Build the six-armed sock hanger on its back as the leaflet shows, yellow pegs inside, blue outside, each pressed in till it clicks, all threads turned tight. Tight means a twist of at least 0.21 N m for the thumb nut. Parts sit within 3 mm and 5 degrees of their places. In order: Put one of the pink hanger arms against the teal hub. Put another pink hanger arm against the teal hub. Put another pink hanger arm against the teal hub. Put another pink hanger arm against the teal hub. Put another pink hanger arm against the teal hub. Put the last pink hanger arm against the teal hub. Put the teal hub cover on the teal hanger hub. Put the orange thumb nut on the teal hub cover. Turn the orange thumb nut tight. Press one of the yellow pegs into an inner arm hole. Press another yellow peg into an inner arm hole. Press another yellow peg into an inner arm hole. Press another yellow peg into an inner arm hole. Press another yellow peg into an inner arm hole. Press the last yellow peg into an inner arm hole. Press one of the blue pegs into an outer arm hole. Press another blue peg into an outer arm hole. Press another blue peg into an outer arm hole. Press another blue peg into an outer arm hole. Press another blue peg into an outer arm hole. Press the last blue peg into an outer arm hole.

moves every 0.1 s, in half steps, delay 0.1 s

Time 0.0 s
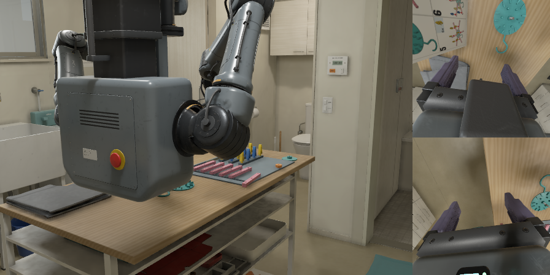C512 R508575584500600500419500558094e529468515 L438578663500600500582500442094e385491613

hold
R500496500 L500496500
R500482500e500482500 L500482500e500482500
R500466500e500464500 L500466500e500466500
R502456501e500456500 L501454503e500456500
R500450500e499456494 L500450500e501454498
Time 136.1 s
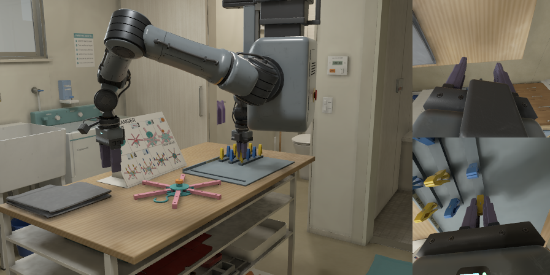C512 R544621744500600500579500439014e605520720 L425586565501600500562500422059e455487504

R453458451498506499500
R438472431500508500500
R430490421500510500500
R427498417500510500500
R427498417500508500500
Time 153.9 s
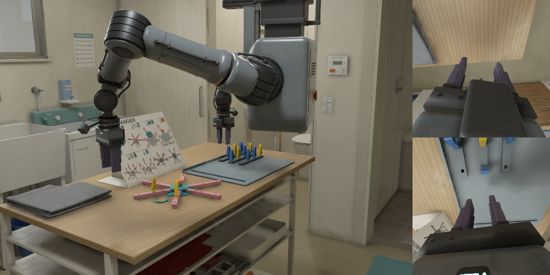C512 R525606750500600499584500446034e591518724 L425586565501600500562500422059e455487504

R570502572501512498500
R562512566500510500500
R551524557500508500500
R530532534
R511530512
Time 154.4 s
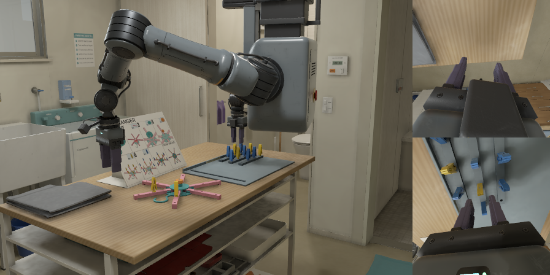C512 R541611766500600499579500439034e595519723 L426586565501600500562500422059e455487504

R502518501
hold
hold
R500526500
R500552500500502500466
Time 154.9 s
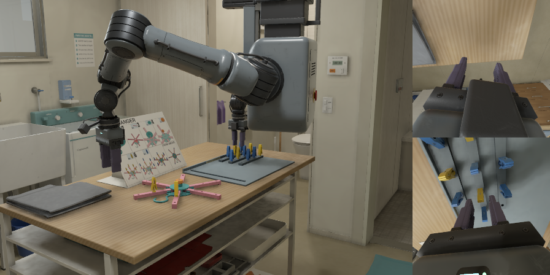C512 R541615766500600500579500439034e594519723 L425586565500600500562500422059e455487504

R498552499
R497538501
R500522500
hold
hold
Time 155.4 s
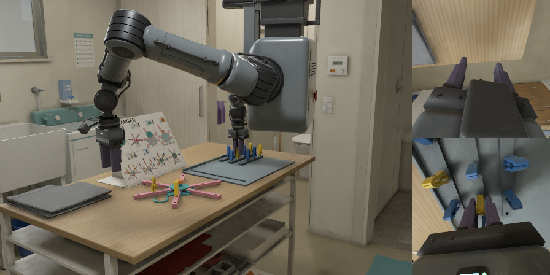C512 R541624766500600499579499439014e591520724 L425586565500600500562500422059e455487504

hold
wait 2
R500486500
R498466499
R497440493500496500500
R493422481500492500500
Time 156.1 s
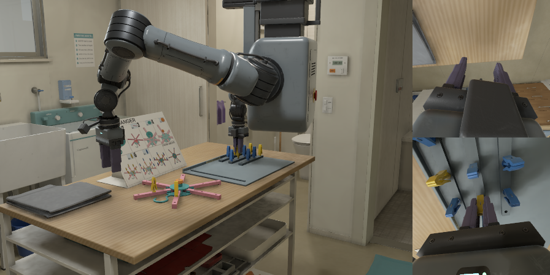C512 R541619765500600500579500439014e594520723 L425586565501600500562500422059e455487504

R488422459500486500500
R479434436498478499500
R471458417499470497500
R467482404500464500500
R467500400498462499500
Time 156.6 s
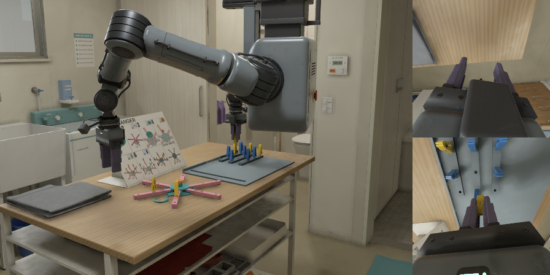C512 R535602750500600501590500457014e600519721 L425586565501600500562500422059e455487504

R470508399498464499500
R467510400497464501500
R467510400497462501500
R466510399500462500500
R467510400500464500500
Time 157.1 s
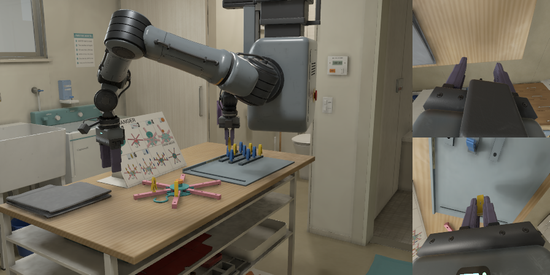C512 R526604722500600500600500491014e594518723 L425586565501600500562500422059e455487504

R467510400497464501500
R466508402497464501500
R468508403500464500500
R468508403500462500500e413492505 Le500500500
R467510400498462499500
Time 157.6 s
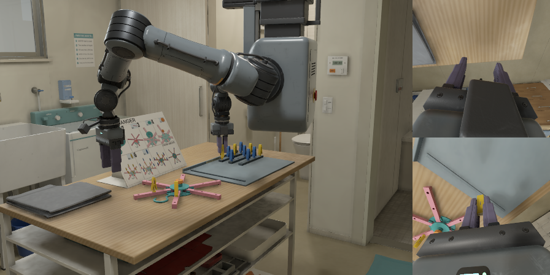C512 R517606697500600501597500523014e580518726 L425586565500600500562500422059e455487504

R466508402498464499500
R467510400499464502500e388486485 Le500502500
R467510400499464502500e385482475
R467508404500464500500e383490464
R466508402498464499500e383492453
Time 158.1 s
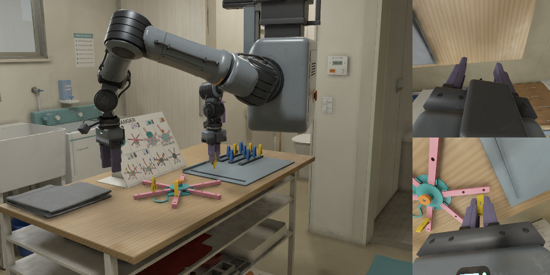C512 R507609670500600500583500556014e549515723 L425586565501600500562500422059e455487504

R467508400498464499500e381484437
R469512404500464500500e390488431
R471520412499468502500
R474530426499472502500
R485534457500484500500
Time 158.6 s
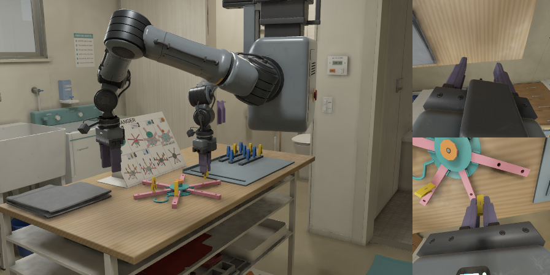C512 R497613641500600500558500582014e515515703 L425586565500600500562500422059e455487504

R495530482500494500500
R499518497
hold
hold
hold
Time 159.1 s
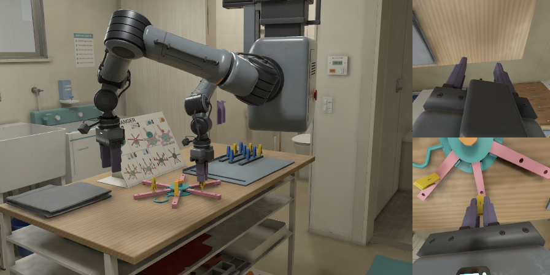C512 R496619637500600500553500585014e512518701 L425586565500600500562500422059e455487504

R498508503
R496516507
R497518505
R502514501
R503514499
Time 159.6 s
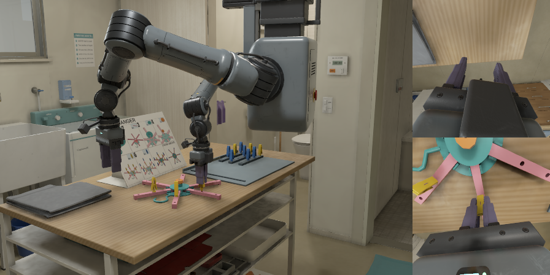C512 R495622638500600500553500585014e513520701 L425586565500600500562500422059e455487504

R502514501
R503516499
R503518499
R503518499
hold
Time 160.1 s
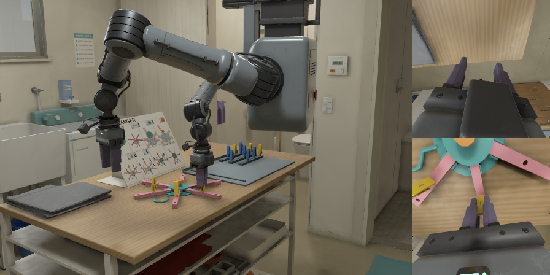C512 R495625638500600500553500585014e512522701 L425586565500600500562500422059e455487504

hold
R500504500
R500500500500500500516
hold
hold
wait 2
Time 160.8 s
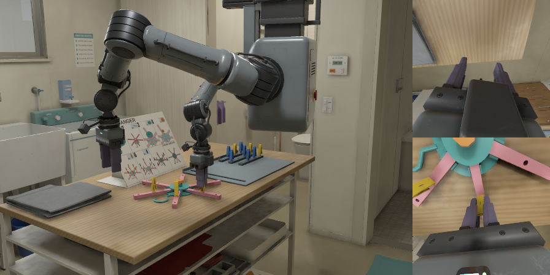C512 R495625638500600500553500585014e512522701 L425586565500600500562500422059e455487504

hold
hold
hold
R500484500
R499464502
R497438505500502500500
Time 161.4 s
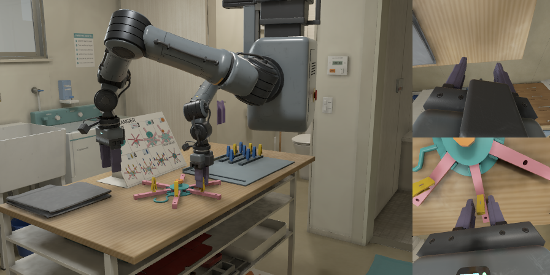C512 R495623638500600500553500585030e513521701 L425586565501600500562500422059e455487504

R499416509498504499500e516440513
R500406526500508500500e529416519
R501408543501512498504e545412527
R500420562499518497500e566432541
R500438581500524500500e582442543
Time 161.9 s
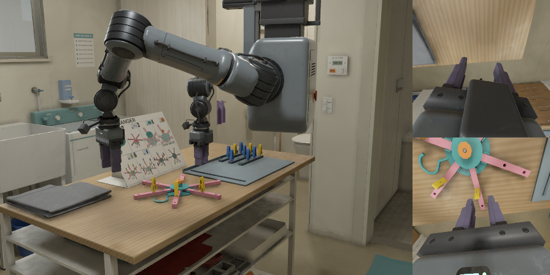C512 R495601644500600500558500581030e520503706 L425586565501600500562500422059e455487504

R501464594500528500500e588464545
R501484601500530500500
R505500606501532498500
R510508606501532498500
R515510605500532500500
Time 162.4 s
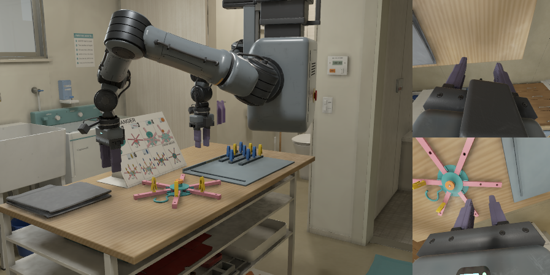C512 R496592670500600500578500563034e544497719 L425586565500600500562500422059e455487504

R521512604500532500500e582524525
R526514603503532499500e578522520
R527512601502532501500e577526514
R532512602500534500500
R534512601501534498500
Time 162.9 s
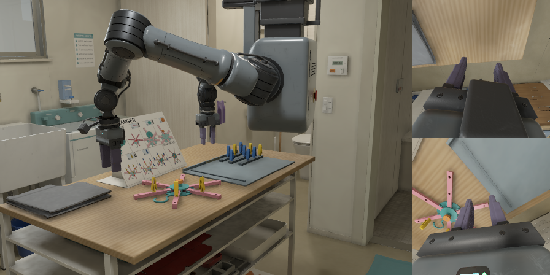C512 R504595701500600499595500533034e571507725 L425586565500600500562500422059e455487504

R534512598503532499500
R536512599502532501500
R537512601500532500500
R538512599501532498500
R537512598503532499500
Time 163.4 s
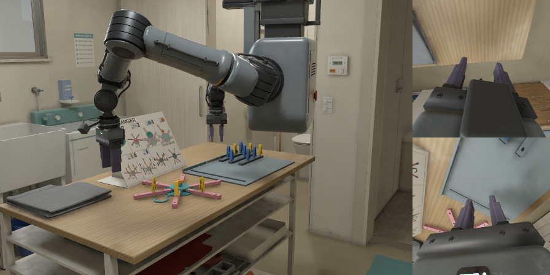C512 R514599729500600499600500501034e585514725 L425586565500600500562500422059e455487504

R538512599502532501500
R538512599502534501500
R538512599503534499500
R538510599501532498500
R537510598500532500500
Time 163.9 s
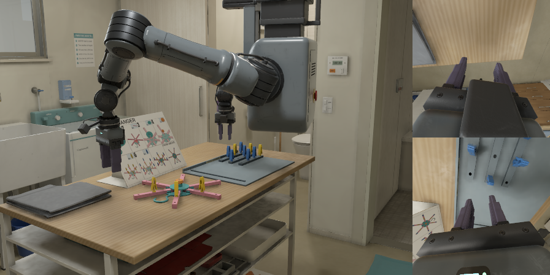C512 R526602757500600499595500469034e588516725 L425586565500600500562500422059e455487504

R537512598502532501500
R537514598503532499500e463488505
R534524591503530499500e448496507
R527532580502524501500e442510505
R518538545500514500500
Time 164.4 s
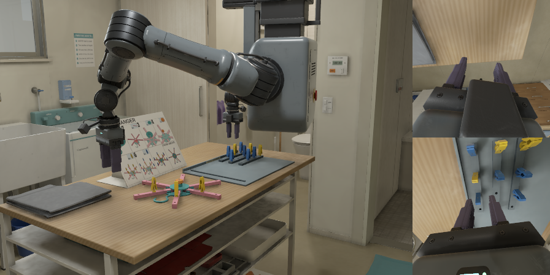C512 R536606781500600500583500445034e579515726 L425586565500600500562500422059e455487504

R505532518501506498500
R499520504
hold
hold
hold
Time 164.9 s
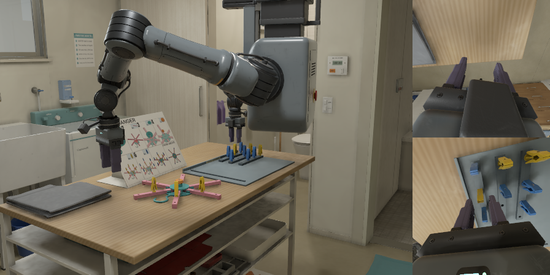C512 R539613787501600500579499439034e572518726 L425586565500600500562500422059e455487504

R498528499
R497554501500500500466
R499554497
R498538499
R499522502
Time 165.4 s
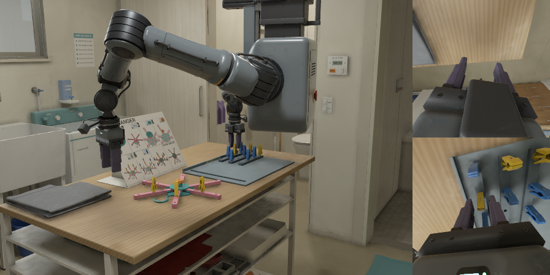C512 R538622787501600500579499439032e568522726 L425586565500600500562500422059e455487504

hold
hold
hold
R501486498
R499466497
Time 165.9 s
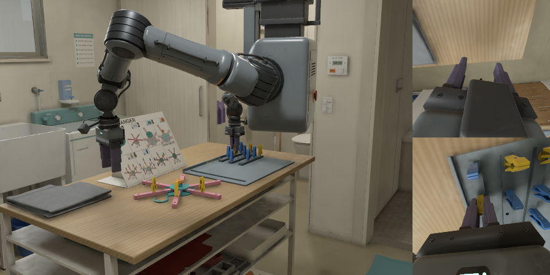C512 R538624787501600500579499439014e568523726 L425586565500600500562500422059e455487504

R494440494500498500500
R488420485500494500500
R475420465500486500500
R462434442498478499500
R448458426498472499500
